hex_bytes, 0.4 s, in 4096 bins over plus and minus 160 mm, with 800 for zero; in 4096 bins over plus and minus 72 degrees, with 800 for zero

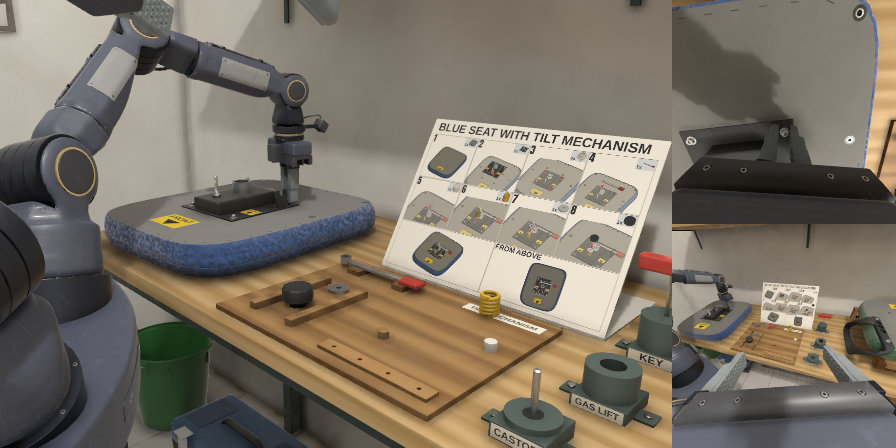R -61 -24 376, 43 41 80, 89 -5 -45, 110. L -99 301 1279, 0 100 0, 57 0 -82, 14. Base. Camera 391, 0 28 96, 100 0 0

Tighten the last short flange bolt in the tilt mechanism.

8008008008008008000007F47DB8028037FE318DE5800800800
